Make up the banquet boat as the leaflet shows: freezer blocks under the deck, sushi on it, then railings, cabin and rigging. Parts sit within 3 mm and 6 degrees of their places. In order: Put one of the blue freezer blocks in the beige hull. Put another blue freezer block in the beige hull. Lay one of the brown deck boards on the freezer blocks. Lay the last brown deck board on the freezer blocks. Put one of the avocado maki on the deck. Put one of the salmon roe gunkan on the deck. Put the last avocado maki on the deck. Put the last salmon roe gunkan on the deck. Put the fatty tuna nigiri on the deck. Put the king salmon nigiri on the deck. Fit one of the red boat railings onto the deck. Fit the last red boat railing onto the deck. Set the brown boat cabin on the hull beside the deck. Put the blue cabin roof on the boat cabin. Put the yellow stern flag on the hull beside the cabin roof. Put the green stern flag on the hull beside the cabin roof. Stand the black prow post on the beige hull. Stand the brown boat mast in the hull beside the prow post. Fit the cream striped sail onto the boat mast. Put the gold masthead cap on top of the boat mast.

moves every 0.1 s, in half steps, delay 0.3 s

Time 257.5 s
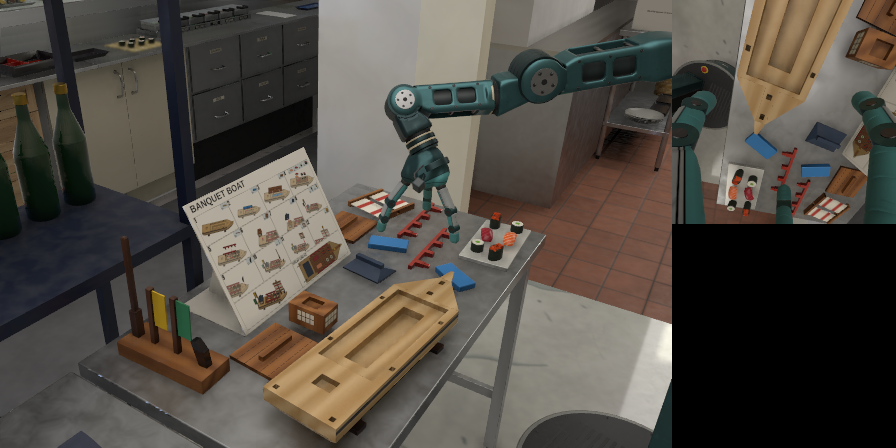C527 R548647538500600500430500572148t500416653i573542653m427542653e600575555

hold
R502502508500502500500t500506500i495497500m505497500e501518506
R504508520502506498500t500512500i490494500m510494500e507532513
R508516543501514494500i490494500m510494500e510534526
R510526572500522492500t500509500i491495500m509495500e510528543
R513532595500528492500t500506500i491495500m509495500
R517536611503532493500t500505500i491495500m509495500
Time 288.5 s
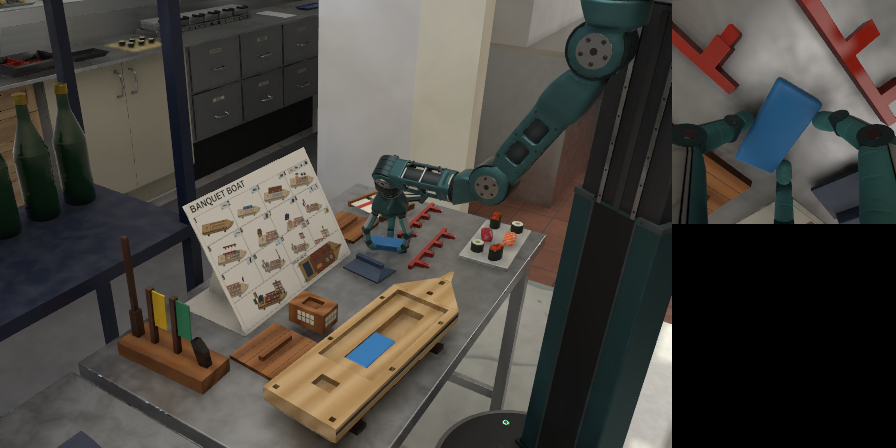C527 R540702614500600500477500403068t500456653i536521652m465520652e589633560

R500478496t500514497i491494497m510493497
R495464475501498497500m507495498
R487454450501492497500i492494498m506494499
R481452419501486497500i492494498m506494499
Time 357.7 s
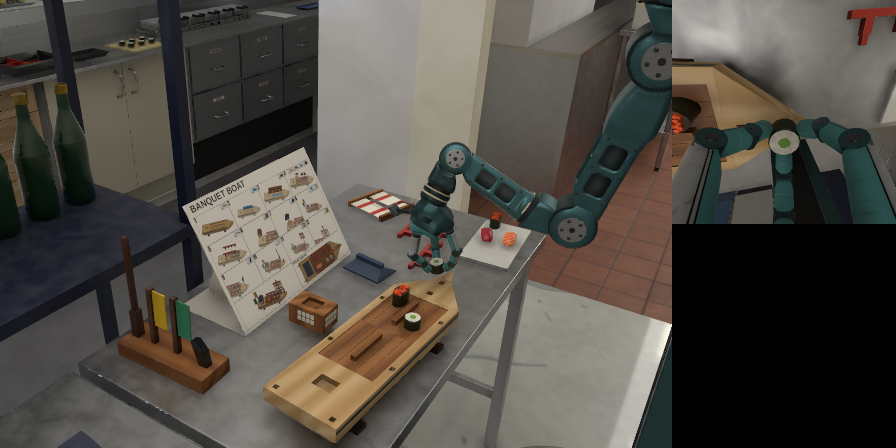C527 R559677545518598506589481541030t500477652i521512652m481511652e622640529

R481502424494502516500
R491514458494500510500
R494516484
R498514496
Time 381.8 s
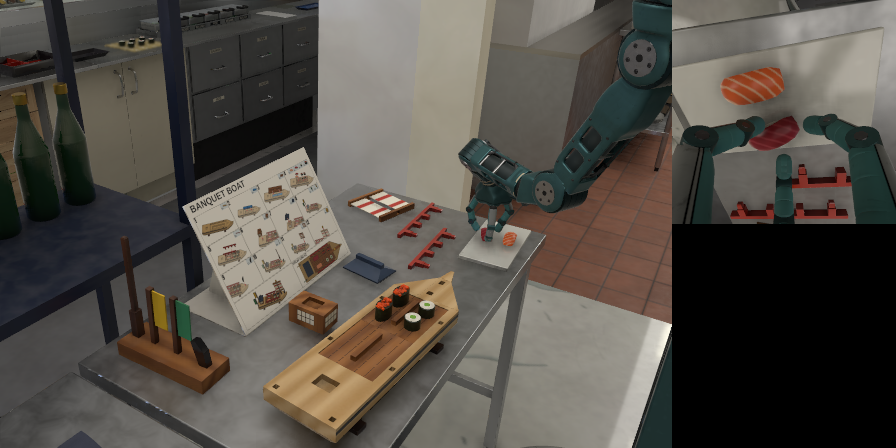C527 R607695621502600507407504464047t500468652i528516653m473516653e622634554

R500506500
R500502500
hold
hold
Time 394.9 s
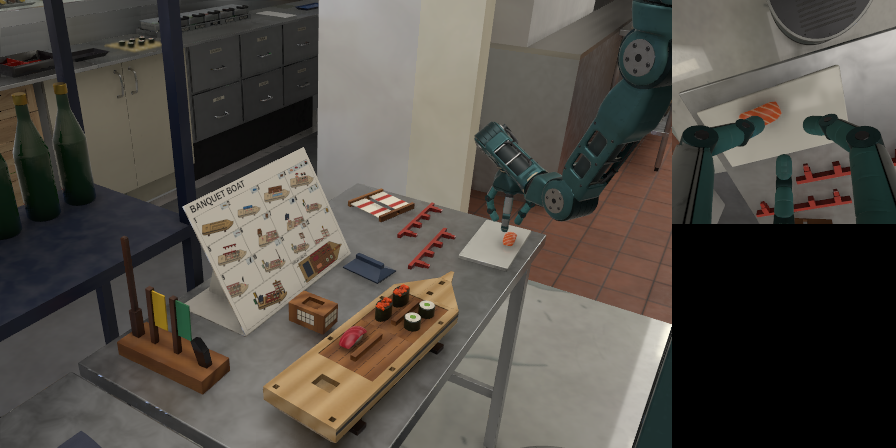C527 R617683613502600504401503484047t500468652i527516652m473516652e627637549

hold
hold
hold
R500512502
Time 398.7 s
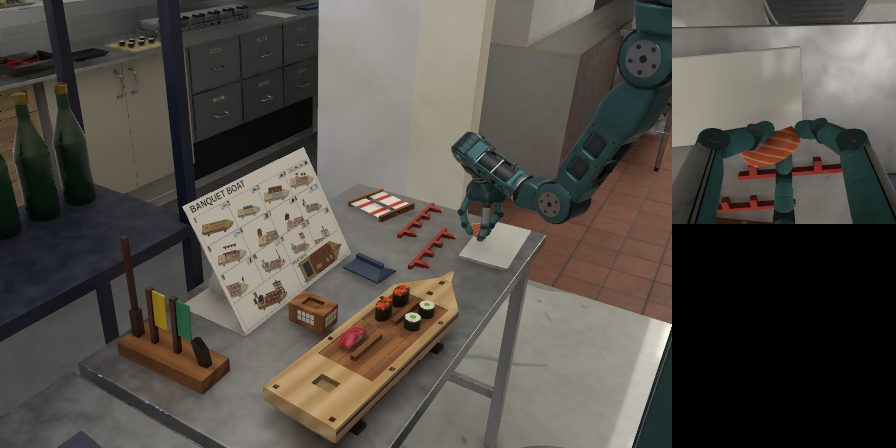C527 R594687603498600496412496452027t500479652i519511652m480511652e621637546

R405476418494440508500
R410476412494440508500
R414478406494438508500
R422480401496436506500
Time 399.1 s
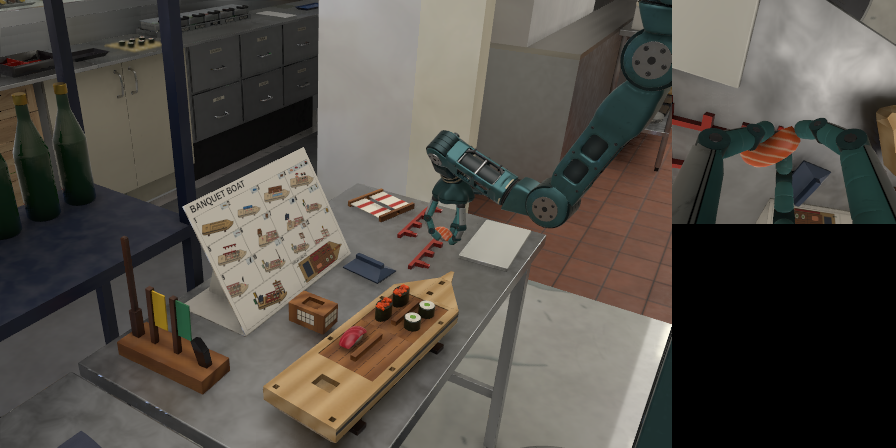C527 R571682588497599489442489419027t500479652i519511652m480511652e615636541

R430482397498436506500
R438484393498436506500
R444486389498436504500i495498498
R452488385498438504500
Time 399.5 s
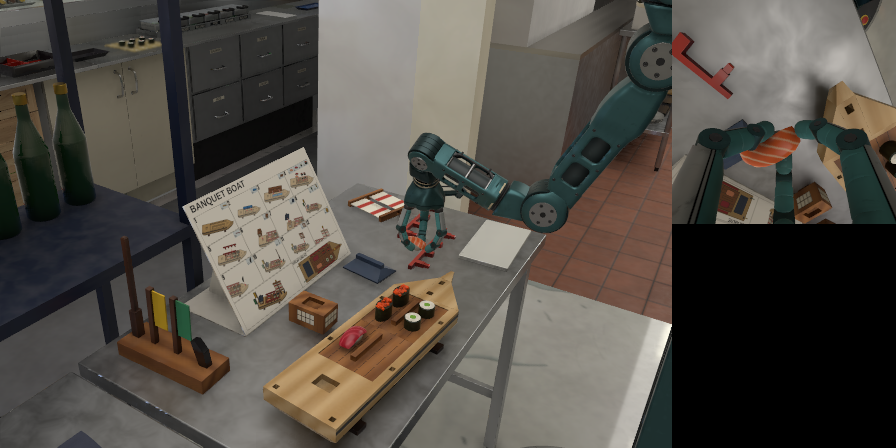C527 R552677567499599485485485402027t500479652i519511652m480511652e609635535

R460492383498438506500
R466494383500438506500
R472496383502438506500
R476498382502438508500
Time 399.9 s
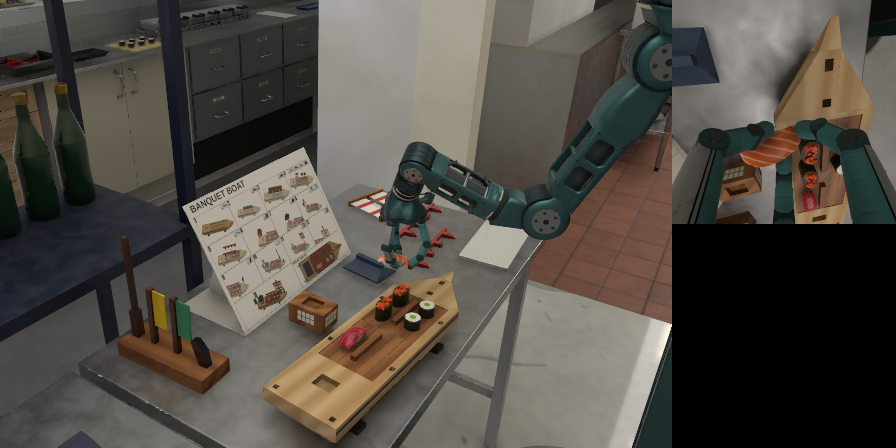C527 R540674543504599485533484407027t500479652i519511652m480511652e606635527

R482500386504438508500i495499498
R486502390504438508500i495499498
R488504394506440510500i495499498
R492508400506442512500i495499498
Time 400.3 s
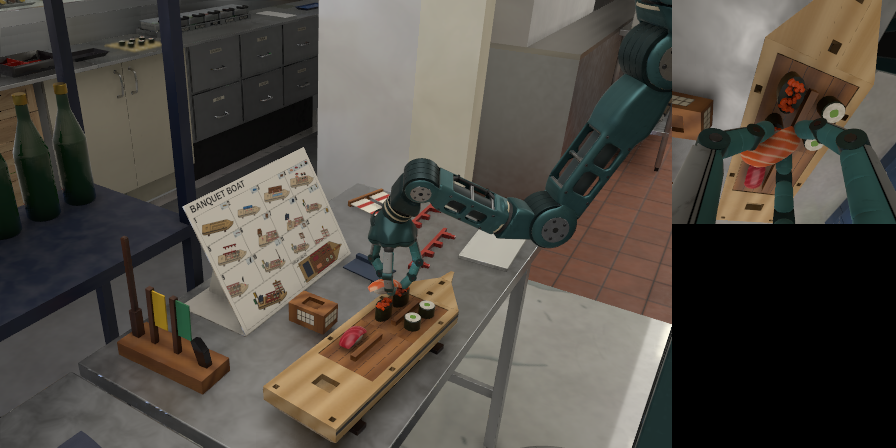C527 R534673517506599489573488433027t500479652i519511652m480511652e605635518

R495514420506454510500i495499498
R497520448504468506500i495499498
R496520474502482504500i496499499
R500516492i496499499m506496498
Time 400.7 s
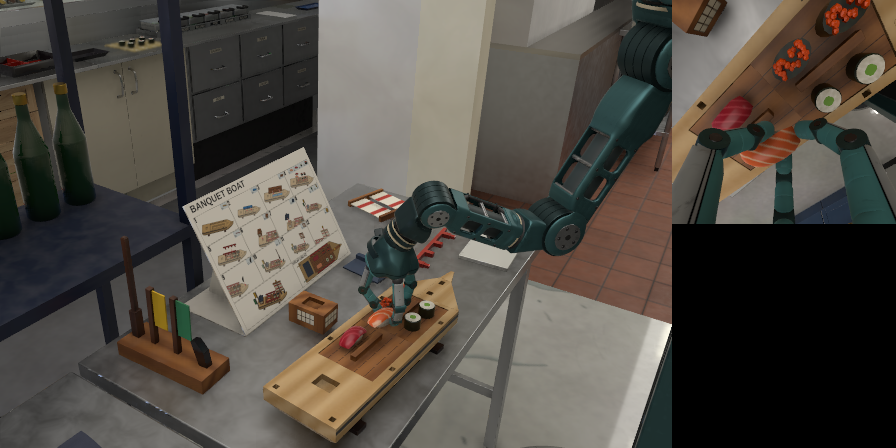C527 R531674494503600497596496472027t500479652i519511652m480511652e606634510

R500510500i496499499m506496498
Ri495499498
R500500500t500502499i497500499m504497498
Ri497500499
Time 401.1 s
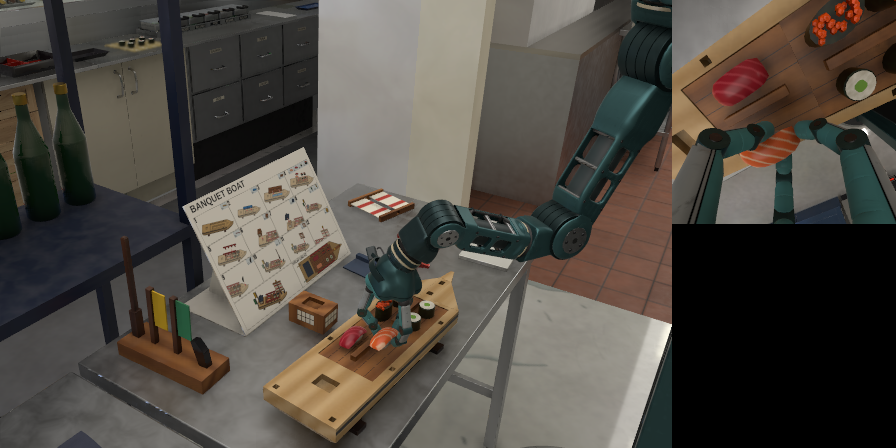C527 R530678486500600500599500488027t500479652i519511652m480511652e608635508

Ri497500499m504497498
R500502500i497500499
R502506500502498502500i497500499
R502512500502496502500i497500499m504497498
R500518500i497500499m504497498
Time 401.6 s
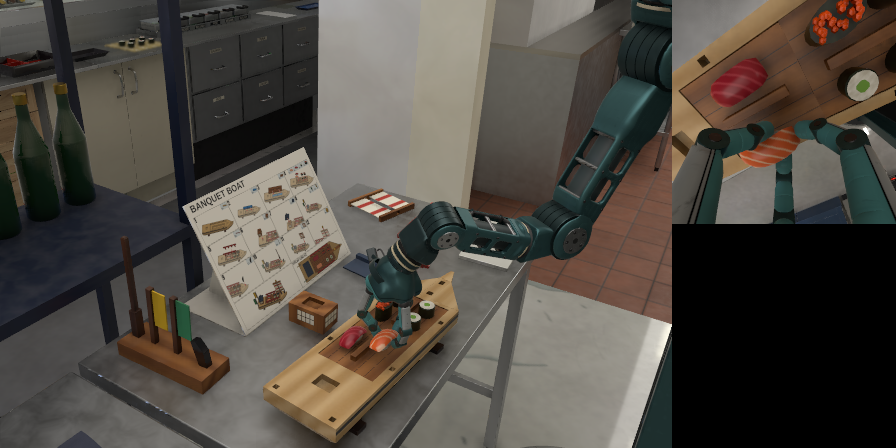C527 R530679486500600499599500487027t500479652i519511652m480511652e608635508

R500520500i497500499m504497498
R500520500i497500499m504497498
R500516500i497500499m504497499
R500510500i497500499m504497499
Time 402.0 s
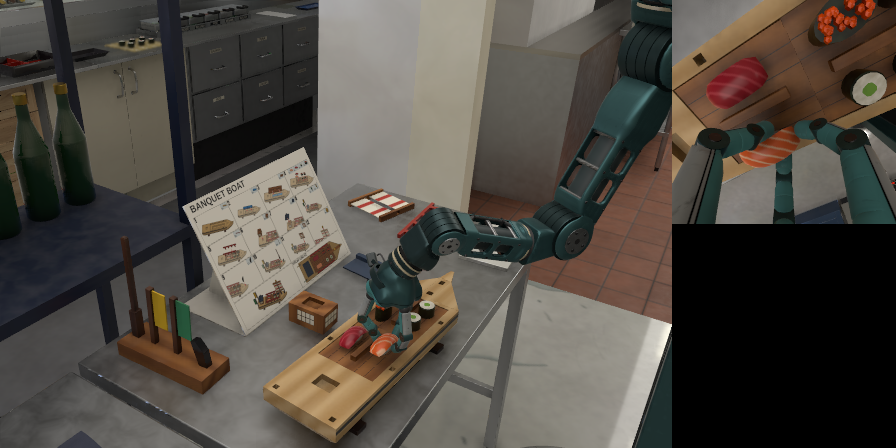C527 R530682486499600500599501489027t500479652i519511652m480511652e609635509

R502506500i497500499m504497499
R500504500i497500499m504496498
R500502500i497500499m504496498
Ri497500499m504496498
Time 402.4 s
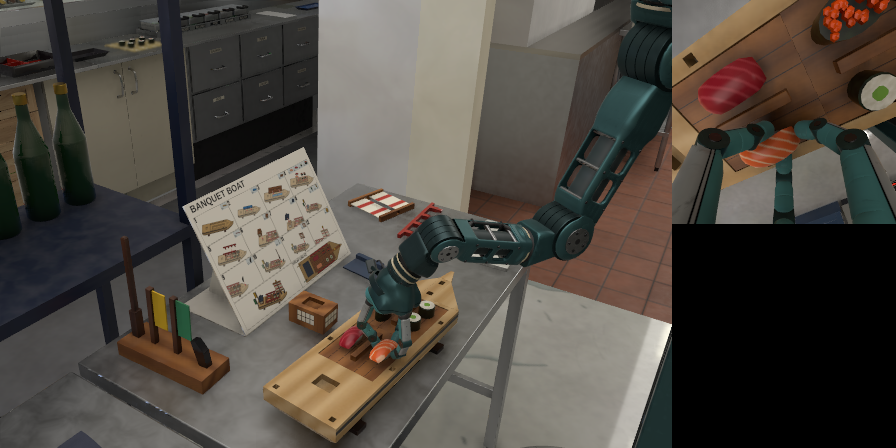C527 R530685486499600500599501489027t500479652i519511652m480511652e609635509

Ri497500499m504496498
Ri497500499m504496498
Ri497500499m504496498
R500500500t500501499i499500499m502498499
Rt500501500i499500500m500500501
Rt500499500i501501500m499501500
Rt500498500i502501500m499501500
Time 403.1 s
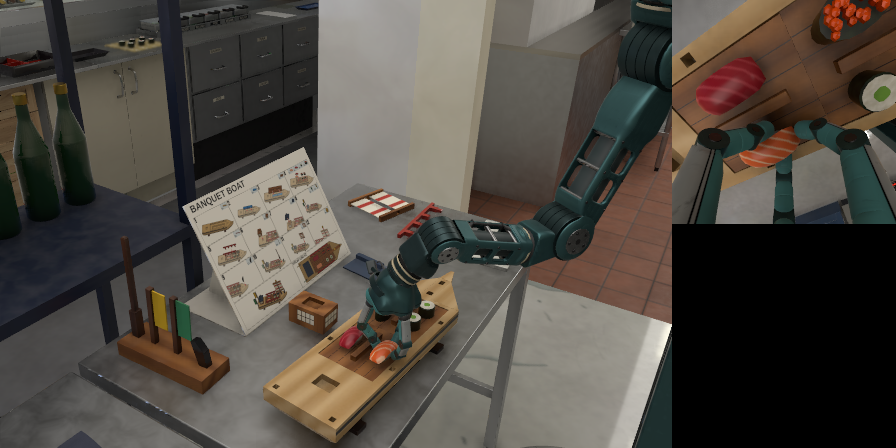C527 R530685486499600500599501489027t500479652i519511652m480511652e609635509

Rt500497500i502501500m498501499
Rt500497500i503502500m497502500
Rt500495500i504502500m496503500
Ri504502500
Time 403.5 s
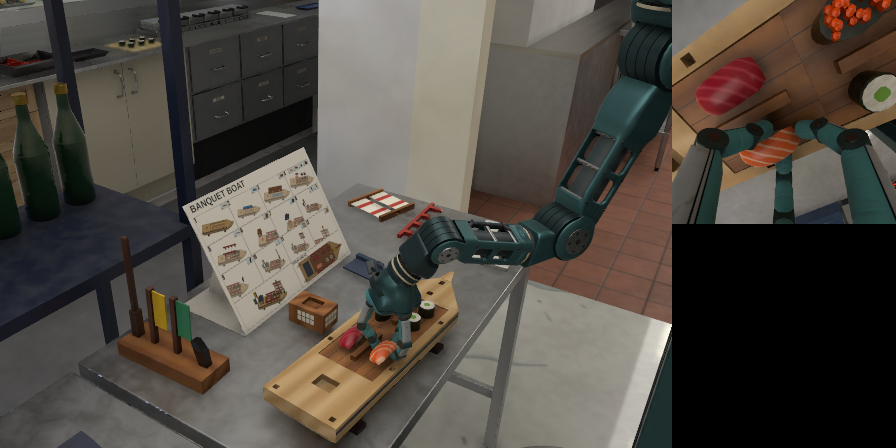C527 R530686486499600500599501489029t500478652i520511652m479512653e609635509

Rt500497500m496502500
Rm498501500
R502498500506500504500
R502496498512500514500t500498500
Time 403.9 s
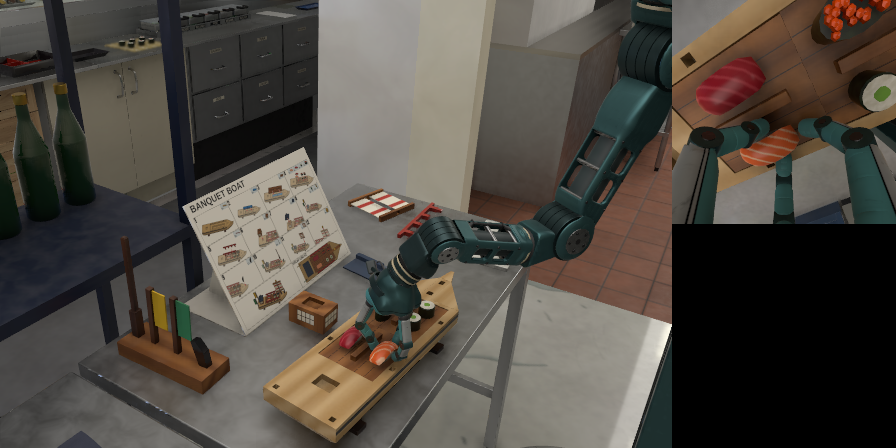C527 R530685486499600500599501489038t500473652i523513652m476514652e609635509

R504494498516500522500
R506494498516500522500t500499500
R504494498512500516500m501500500
hold
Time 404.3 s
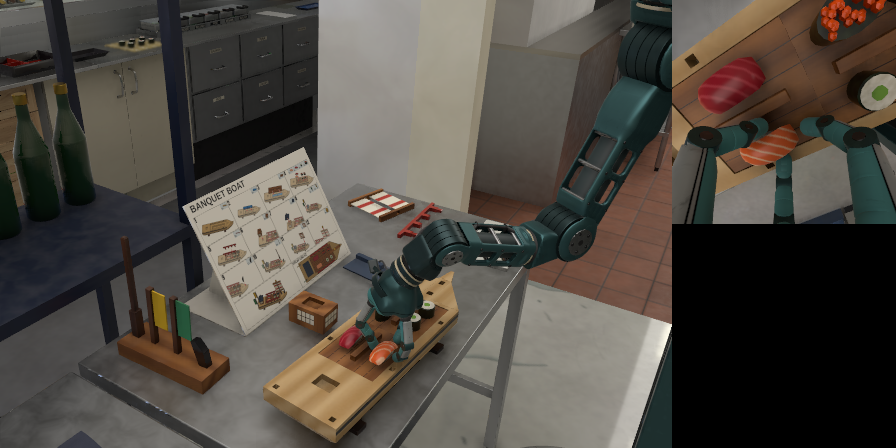C527 R530685486495600504599506489041t500472652i525514652m474515652e611636508

R498500500502500502500
hold
hold
R492500490506500494500
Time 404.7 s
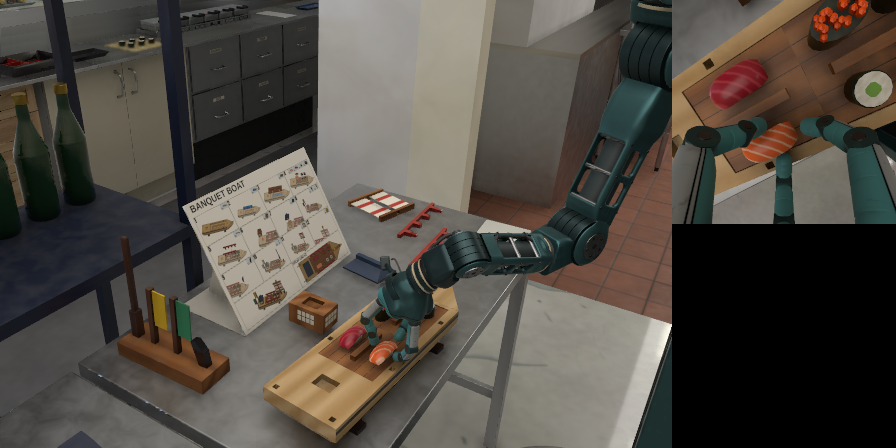C527 R531684486483598513598518490042t500471652i525514652m475515652e616638508

R484498484512500490500
R484498492
R488500504
R492500508
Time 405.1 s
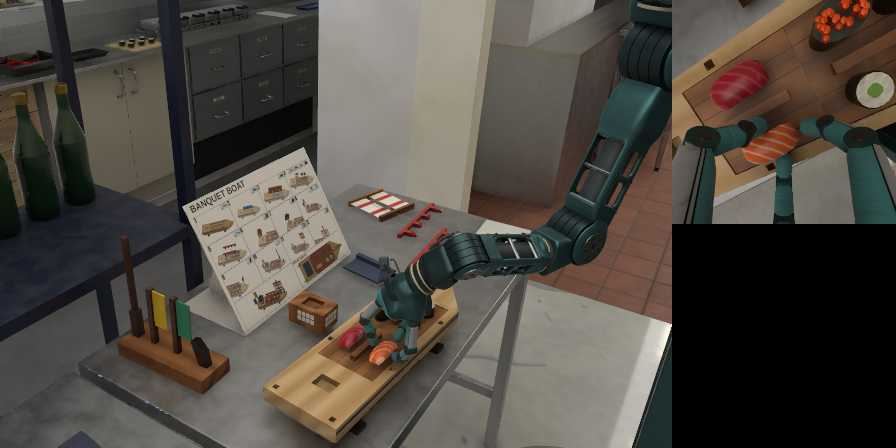C527 R530684485484598515598517490041t500471652i525514652m475514652e614637507

R494498508500500500500
hold
hold
R502500496
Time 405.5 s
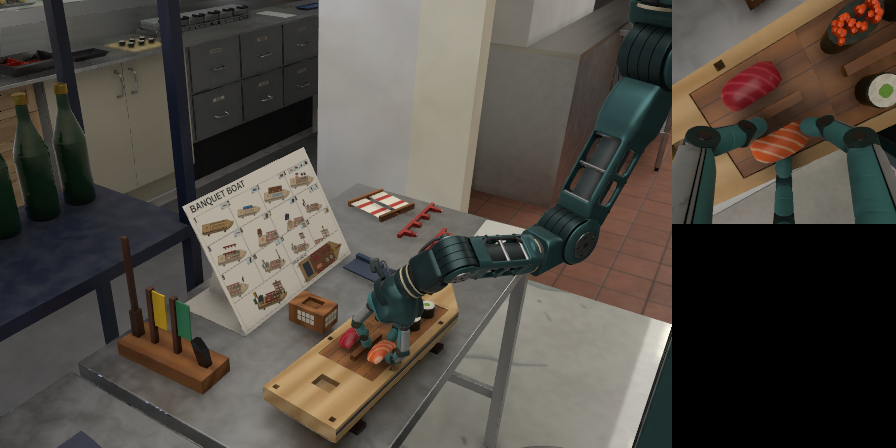C527 R527684485487597518598515491041t500471652i525514652m475514652e610635505

R504496496
R506488496
R506480498
hold
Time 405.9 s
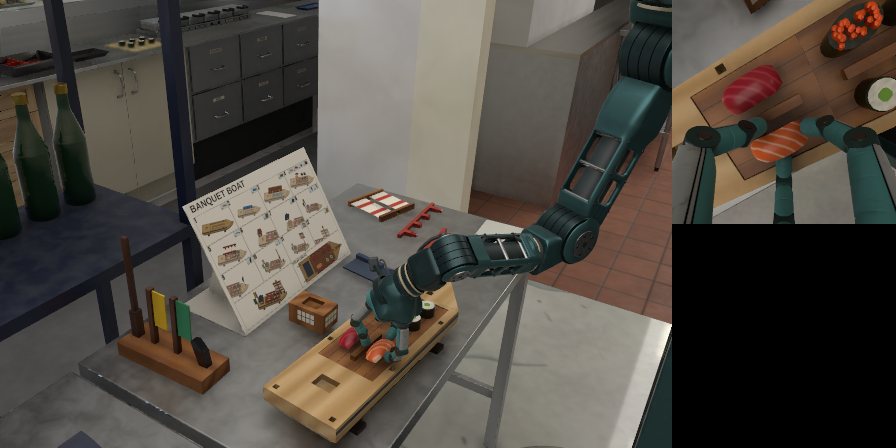C527 R527684485487597518598515491041t500471652i525514652m475515652e610635505

R500496500
hold
hold
R500490500t500502500i498499500m502499500
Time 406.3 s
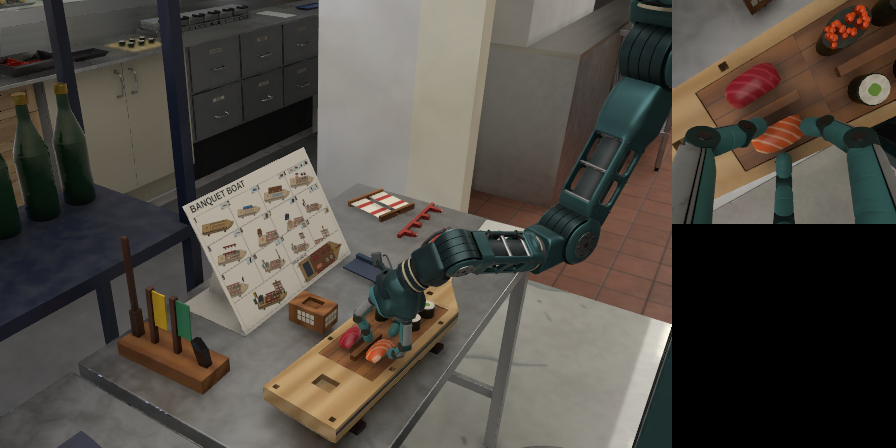C527 R528681485487597518598515491041t500471652i525514652m475515652e610635505

R500476502t500504500i497498500m504498500
R500460504498504500500
R500452508494510500500t500504500i497498500m504498500
R502458522482526500500t500504500i497498500m504498500
